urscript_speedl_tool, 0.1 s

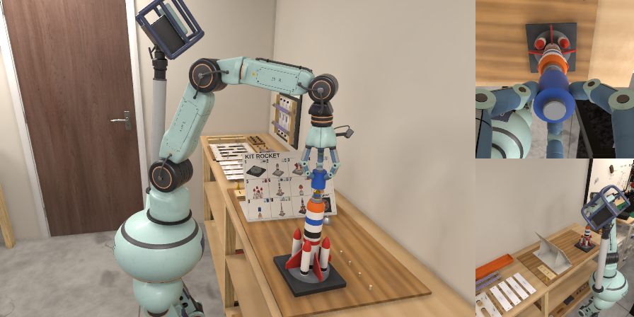R 252 356 868, 7 100 -1, -28 1 -96, 34, tips 0 -26 145, 21 13 145, -21 12 145. Base. Camera 1595, 1 34 94, 100 -2 0

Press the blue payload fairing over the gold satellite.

speedl(in_tool([-0.003, 0.002, 0.010, 0.00, 0.00, 0.00]), a=5)
rq_move(221)
set_thumb([0.000, 0.000, 0.000])
set_index([0.000, 0.000, 0.000])
set_middle([0.000, 0.000, 0.000])
set_base([0.000, 0.000, 0.00])
